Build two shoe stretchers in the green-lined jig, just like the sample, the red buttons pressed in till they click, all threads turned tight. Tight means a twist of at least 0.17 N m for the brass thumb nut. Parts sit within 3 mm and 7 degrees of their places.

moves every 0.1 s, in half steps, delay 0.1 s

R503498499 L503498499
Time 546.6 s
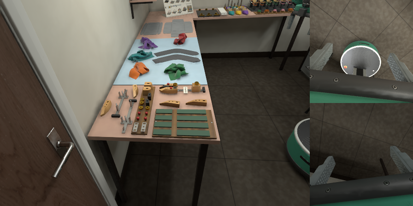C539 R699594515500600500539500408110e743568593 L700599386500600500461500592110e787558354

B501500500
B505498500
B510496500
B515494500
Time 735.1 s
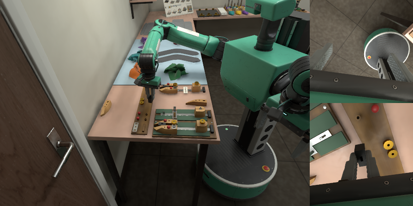C539 R485646443499600501410499544017e504585536 L582609336500600500463500593110e662590307

R535498469498578499500
R535500469500574500500e504476466
R532498470500570500500e505476464
R530498470500568500500e504480466
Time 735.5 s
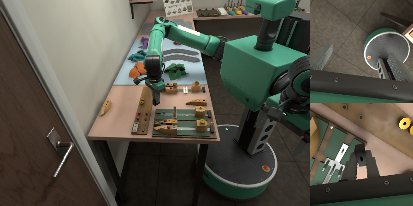C539 R492646436499600501448499585017e505580529 L582609336500600500463500593110e662590307

R527502473498564499500e506482468
R524504476498560499500
R524508478498554499500
R519510485500540500500
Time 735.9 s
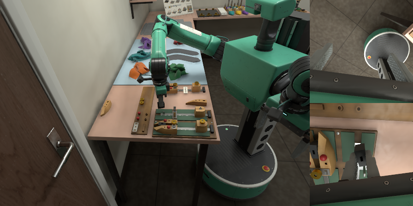C539 R498647430499600500493500600017e506576523 L582609336500600500463500593110e662590307

R513512492500526500500
hold
R502502501500504500500
hold
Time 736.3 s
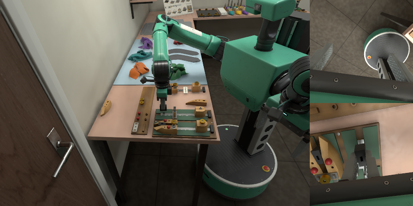C539 R500649428499600500509500600017e507575520 L582609336500600500463500593110e662590307

hold
R501502503500502500500
R503508503500504500500
R504510501
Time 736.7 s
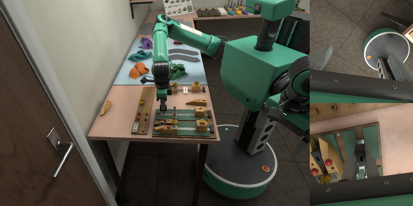C539 R500650428499600500511500599017e507575519 L582609336500600500463500593110e662590307

R502510501
R501510503
R501510504
R501516503
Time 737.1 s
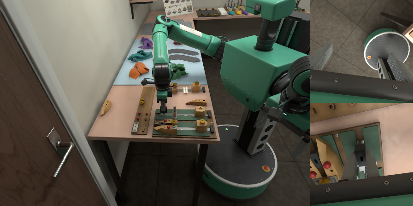C539 R500652427499600501512500599017e506576519 L582609336500600500463500593110e662590307

R501520503
R501518503
R501512503
hold
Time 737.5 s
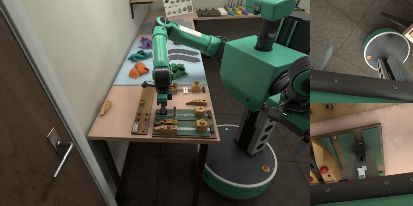C539 R500656427499600501512500599017e505578518 L582609336500600500463500593110e662590307

hold
R501500503500500500510
R501500503500500500507
hold
hold
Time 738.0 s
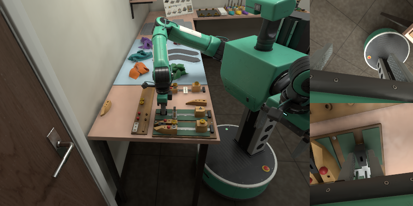C539 R500657428499600501512500599026e505578518 L582609336500600500463500593110e662590307

hold
hold
R501488503
R497476503
R486458506500492500500
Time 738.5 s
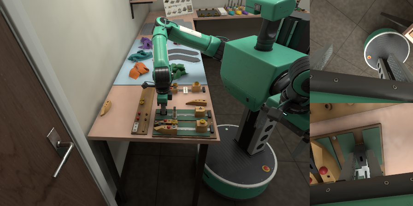C539 R500656428499600501512499599024e505578518 L582609336500600500463500593110e662590307

R467450513499480502525
R442462519501466503500
R418480527501454504500
R409492528501450504500
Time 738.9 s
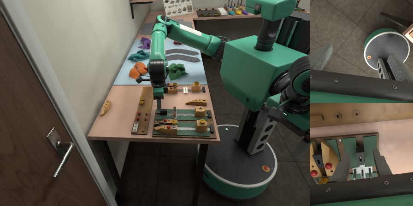C539 R493647430498600501497499600049e506577521 L582609336500600500463500593110e662590307

R409496530503448505500e491520508
R411500531503448505500e492518504
R411500529503448505500
R409500528503448505500
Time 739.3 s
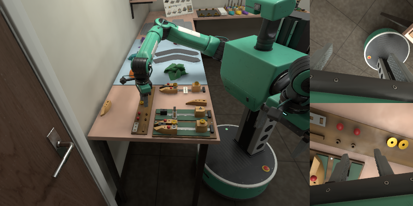C539 R473646436495600501460497591049e504581524 L582609336500600500463500593110e662590307

R409500528503446505500
R409500528505446506500
R411500529505448506500
R411498529505448506500
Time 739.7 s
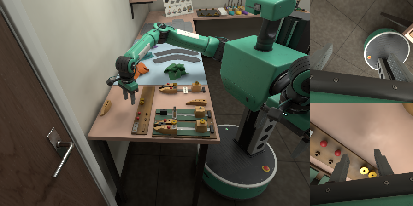C539 R453647442492600502427493568049e502587524 L582609336500600500463500593110e662590307

R411500531505448506500
R413502529505450506500
R421508525505454506500
R430518522505460506500
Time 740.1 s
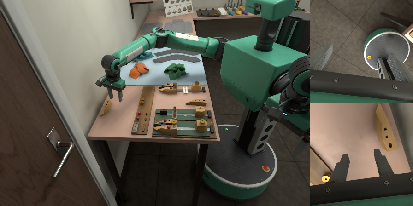C539 R434647448489599502407489536049e500592519 L582609336500600500463500593110e662590307

R442530519505466504500
R463534511503478503500
R486530506501490503500
R499516504
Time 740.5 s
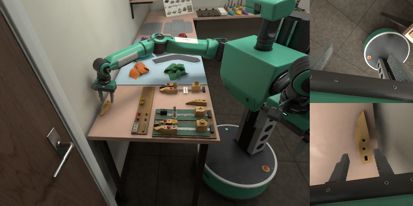C539 R421653451486599502402486512049e499598513 L581609336500600500463500593110e662590307

hold
hold
hold
hold
hold
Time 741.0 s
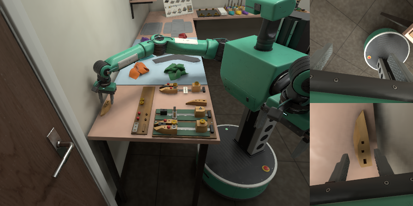C539 R420655451485599502402485510049e499599513 L582609336500600500463500593110e662590307

R502498501
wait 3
R501506503
R501518503
R499528502
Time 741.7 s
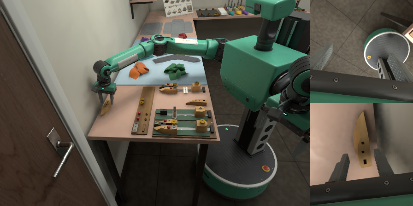C539 R420655451485599502402485510049e499600513 L582609336500600500463500593110e662590307

R497532503
R497526503
R499514502
R501506503
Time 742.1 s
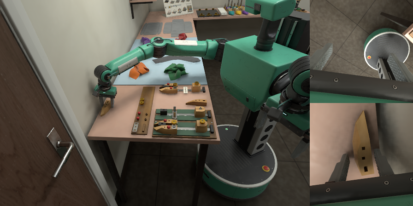C539 R420662451486599502402485510049e498603512 L581609336500600500463500593110e662590307

hold
hold
R501498503500498500460
R501498503500500500460
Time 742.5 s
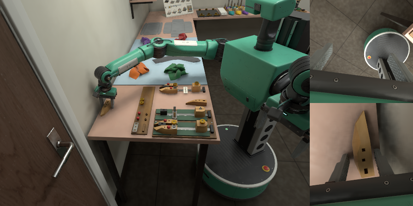C539 R419663451485599502402485510049e498603512 L582609336500600500463500593110e662590307

R504498501500500500461
hold
hold
hold
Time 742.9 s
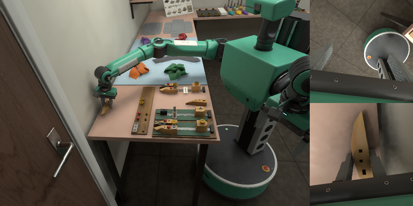C539 R420663451486599502402485510032e498603512 L582609336500600500463500593110e662590307

R501488503
R501474503
R504452501500502500500
R513434498498506499500
R534422492498516499500
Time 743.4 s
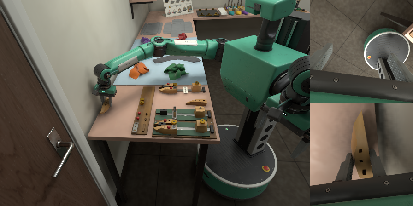C539 R420658451486599502402486510032e499601512 L581609336500600500463500593110e662590307

R553424485499526497500e512452510
R567448479499532497500e511456512
R577474476499534497500
R579492476499536497500
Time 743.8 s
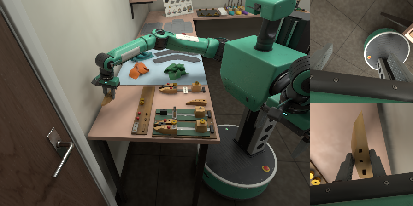C539 R430643448487599503405486527032e501591515 L582609336500600500463500593110e662590307

R579494476499538497500
R579496476499538497500
R579498476499538497500
R577498476499538497500
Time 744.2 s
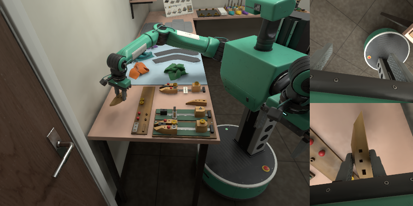C539 R447642442489599506416488553032e502586519 L582609336500600500463500593110e662590307

R577498476499538497500
R579498476501538498500
R579498476501536498500
R577496476501536498500e507478483
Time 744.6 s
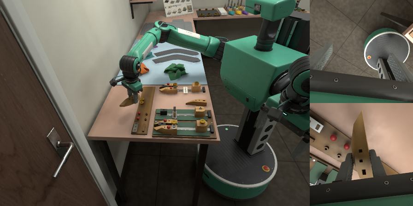C539 R464643436492599508434489575032e504582519 L582609336500600500463500593110e662590307

R577498476501538498500e508476480
R576498478501538498500
R578498478500536500500
R577496476502536501500
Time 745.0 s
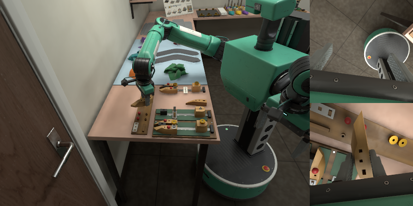C539 R480643430495599510458489590032e505577516 L582609336500600500463500593110e662590307

R577496476502538501500
R574498479503536499500
R569502480503532499500
R562506482502530501500
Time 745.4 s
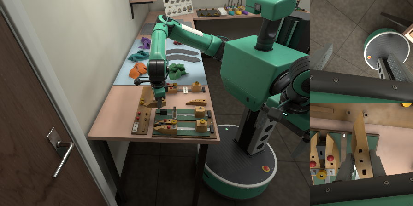C539 R497643425498599513484487598032e508573511 L582609336500600500463500593110e662590307

R553512483502526501500
R537518490500518500500
R518524497500508500500
R506516502
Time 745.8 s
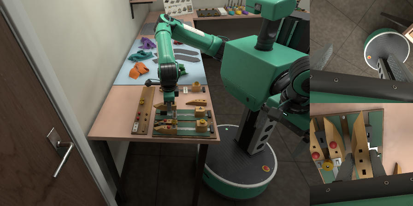C539 R508646421499599514503486599032e509571505 L582609336500600500463500593110e662590307

hold
hold
hold
R501498503497500501500
R501500503496500501500
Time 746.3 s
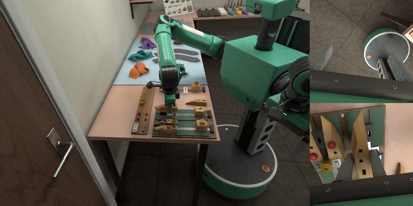C539 R508648421500599514503486599032e509572505 L582609336500600500463500593110e662590307

R501502503493500502500
R503502503493500502500
R503500503493502502500
R503500503493502502500
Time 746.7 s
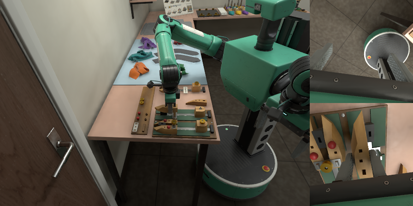C539 R509649421498600509504491599032e508572507 L582609336500600500463500593110e662590307

R503502503491500501500
R503502503493500502500e501498511
R501504503496500501500e501498504
R501508503497500501500
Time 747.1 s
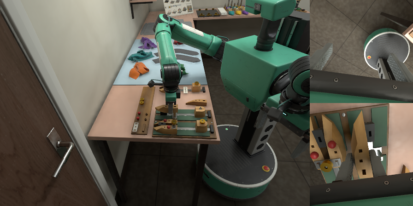C539 R509649421497600504504496600032e508572510 L582609336500600500463500593110e662590307

R501510503
R501512503
R501518503
R501526503
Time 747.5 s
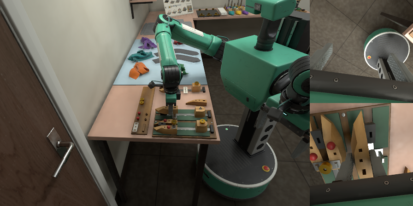C539 R509651421497600503505497600032e508572510 L582609336500600500463500593110e662590307

R501540503
R503550503
R504554501
R506532502
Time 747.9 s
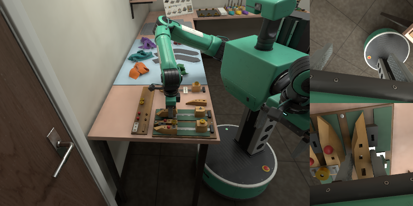C539 R508656421496600504505497600032e507575509 L581609336500600500463500593110e662590307

hold
hold
hold
hold
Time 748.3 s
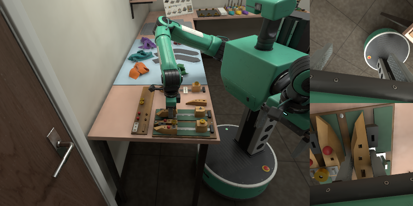C539 R509656421496600503505497600032e507575509 L582609336500600500463500593110e662590307

R504518501
R503510503
R503500503
R504490501
R504478501
R503470503
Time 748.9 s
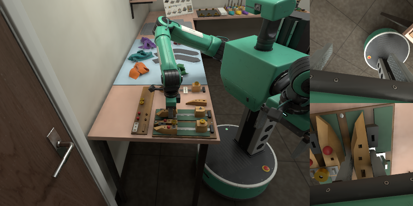C539 R509656421496600504504496600032e507575509 L581609336500600500463500593110e662590307

R503468503
R501472503
R499478502
R499482502
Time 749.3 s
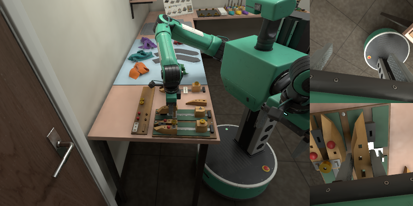C539 R509650421497600504504497600032e508572510 L582609336500600500463500593110e662590307

hold
R501496503
hold
R501498503
R501496503
R501488503
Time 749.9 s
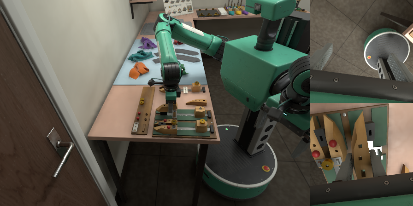C539 R509648421497600504505497600032e508572511 L582609336500600500463500593110e662590307

R501480503
R501476503500500506500
R499474502499500516500
R499482502497500524500
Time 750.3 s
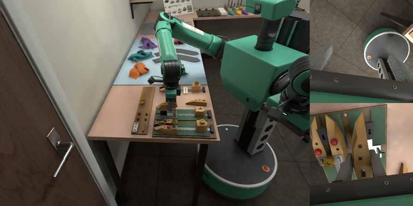C539 R509645421495600504505497600032e509570511 L582609336500600500463500593110e662590307

R497492501497500530500e524464491
R497498501498500533500e526464485
R499504502497500529500
R499518502498500518500
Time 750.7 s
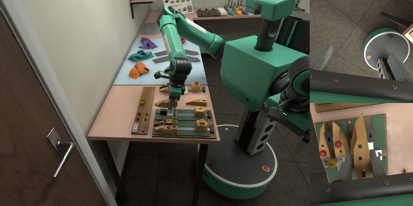C539 R508642421474597502505499600032e514562509 L582609336500600500463500593110e662590307

R499534502499500510500
R501536503
R503530503
R501514503
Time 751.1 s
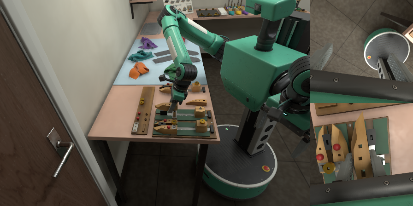C539 R508649421465594501505500600032e515562506 L581609336500600500463500593110e662590307

hold
R501498503
hold
hold
R499504504
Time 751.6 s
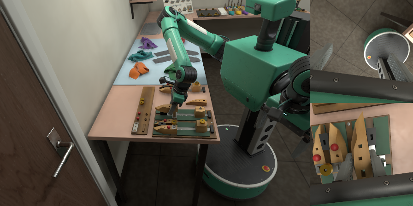C539 R508651421465594501505500600032e514563506 L582609336500600500463500593110e662590307

R499508504
R499510502
R501510503
R501510503
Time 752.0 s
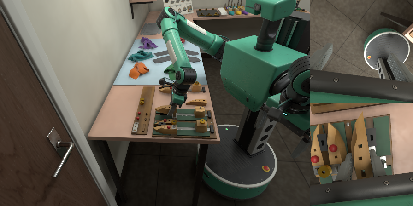C539 R507653421465594501505500600032e514564506 L582609336500600500463500593110e662590307

R501512503
R501518503e497506491
R501524503e495508488
R501526503e495510490
